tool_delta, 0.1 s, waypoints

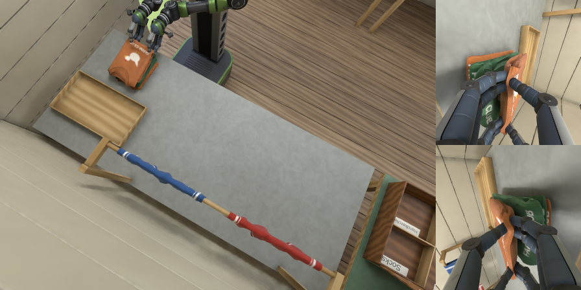R -405 1040 834, -43 54 -72, 29 84 46, 0, tips 0 -7 145, 12 10 146, -12 11 146. L -306 1040 776, -42 55 -72, -29 -84 -46, 0, tips 0 9 144, 12 -9 146, -12 -8 146. Base. Camera 1157, 5 97 24, 100 -5 0

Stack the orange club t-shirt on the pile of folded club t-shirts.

R501508500500500500499t500525486i500480491m500480491 L500493500501500499499t500478487i500518491m500519490 B500500500
